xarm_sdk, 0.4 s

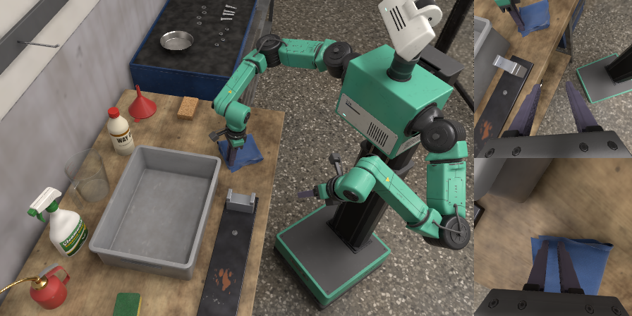R 443 -276 19, 12 -3 -99, -22 -97 0, 16. L 378 55 161, 1 -56 -83, -95 25 -18, 46. Camera 933 464 1116, -37 -52 -77, -83 56 2
right.set_servo_cartesian([442.6, -276.4, 18.9, 179.8, -6.9, -12.9])
right.set_gripper_position(165)
left.set_servo_cartesian([377.9, 54.8, 161.3, -167.8, -32.2, -111.4])
left.set_gripper_position(488)

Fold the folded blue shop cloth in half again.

right.set_servo_cartesian([452.2, -274.7, 16.4, 179.8, -7.1, -12.9])
left.set_servo_cartesian([377.8, 55.0, 161.4, -167.8, -32.2, -111.4])
